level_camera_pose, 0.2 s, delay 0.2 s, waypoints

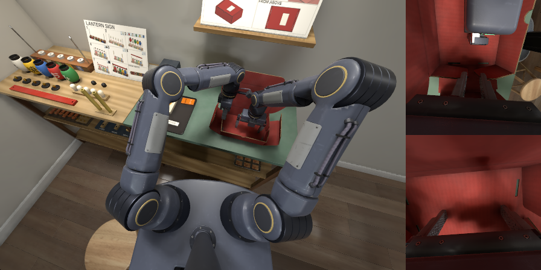R 243 658 424, 0 100 1, 96 0 -29, 110. L 113 596 466, -5 99 -16, -31 -17 -94, 26. Base. Head 5 60. Camera 672, 0 87 50, 100 0 0
R561664356500600501596500471110 L528649367495599484469483406026 B500500500 E500500

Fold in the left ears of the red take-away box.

R561666356499600501596501472110 L528651367503599511471511405013 E495496
